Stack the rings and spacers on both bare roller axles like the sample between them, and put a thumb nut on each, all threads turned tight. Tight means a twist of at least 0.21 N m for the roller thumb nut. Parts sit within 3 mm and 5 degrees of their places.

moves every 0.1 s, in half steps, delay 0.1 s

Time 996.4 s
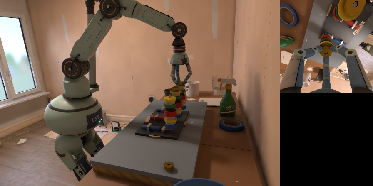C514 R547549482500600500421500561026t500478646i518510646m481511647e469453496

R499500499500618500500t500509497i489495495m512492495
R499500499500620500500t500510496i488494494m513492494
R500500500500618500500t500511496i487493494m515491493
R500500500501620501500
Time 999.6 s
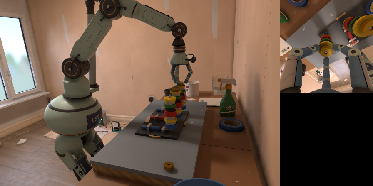C514 R547549482500600500400500492041t500471646i524514646m475514647e469453496

R500502500499396499500
R500500500500392500500
R500500500500390500500
R500500500500390500500
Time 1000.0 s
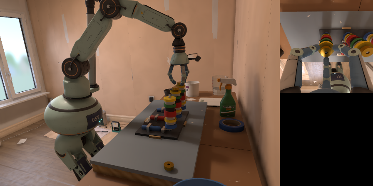C514 R547549482500600500426500432041t500471647i524514646m475514647e469453496

R500500500500390500500
R500500500500390500500
R500500500500390500500
R500500500501390499500
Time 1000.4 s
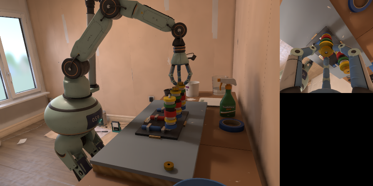C514 R547549482500600499500499400041t500471647i524514646m475514647e469453496

R500500500501388499500
R500500500500390500500
R500500500500390500500
R500500500500390500500
